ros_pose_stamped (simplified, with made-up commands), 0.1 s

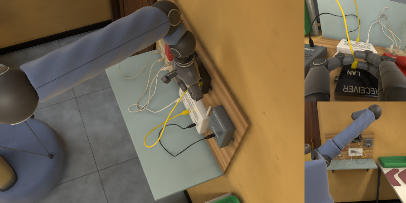R 486 -854 271, 18 -7 -98, 39 92 1, 0, tips 0 -13 157, 15 5 158, -15 14 159. Base. Camera -101 -1177 1238, 41 34 -85, 64 -77 0
pose: {position: {x: 0.4864, y: -0.8535, z: 0.2713}, orientation: {x: 0.199, y: 0.975, z: -0.017, w: 0.095}}
gripper: {position: 0.0003}
thumb: {thumb_x: 0.0000, thumb_y: -0.0135, thumb_z: 0.1573}
index: {index_x: 0.0152, index_y: 0.0046, index_z: 0.1583}
middle: {middle_x: -0.0152, middle_y: 0.0140, middle_z: 0.1594}
base: {forward: 0.0000, left: 0.0000, turn_left: 0.000}

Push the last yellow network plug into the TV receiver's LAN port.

pose: {position: {x: 0.4848, y: -0.8531, z: 0.2702}, orientation: {x: 0.194, y: 0.977, z: -0.017, w: 0.093}}
gripper: {position: 0.0000}
thumb: {thumb_x: 0.0000, thumb_y: -0.0055, thumb_z: 0.1523}
index: {index_x: 0.0152, index_y: 0.0016, index_z: 0.1553}
middle: {middle_x: -0.0152, middle_y: 0.0060, middle_z: 0.1554}
base: {forward: 0.0003, left: -0.0002, turn_left: 0.001}
